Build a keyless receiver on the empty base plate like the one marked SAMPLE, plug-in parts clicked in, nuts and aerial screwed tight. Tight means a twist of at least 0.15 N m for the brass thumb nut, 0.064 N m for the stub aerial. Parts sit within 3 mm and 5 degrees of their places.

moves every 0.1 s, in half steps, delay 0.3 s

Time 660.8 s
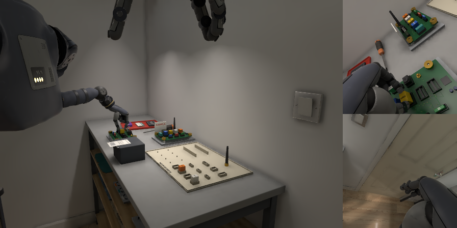C512 R493491323500600500600500505096t515488623i521606624m504606625r487607622l472604602e439475253 L430588555499600499410498456007t515469624i515439625m507455563r490458556l478458551e357541487

hold
hold
L499500502
hold
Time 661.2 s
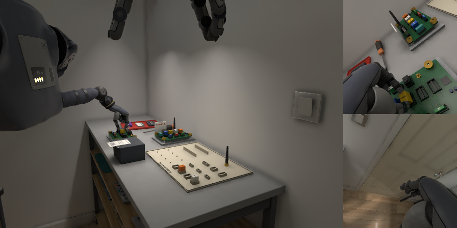C512 R493491323500600500600500505096t515488623i521606624m504606625r487607622l472604602e439475253 L430588555499600499410498456007t515469624i515439625m507455563r490458556l478458551e357541487

hold
hold
L500506500t505464484i507533483r500499499
L497510500
L497510500
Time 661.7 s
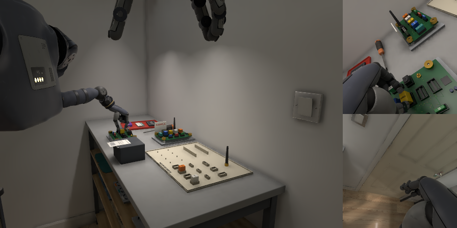C512 R493491323500600500600500505096t515488623i521606624m504606625r487607622l472604602e439475253 L430588555499600498410498456007t515469624i515439625m507455563r490458556l478458551e357541487

hold
hold
hold
L497512500t506462482i508536481
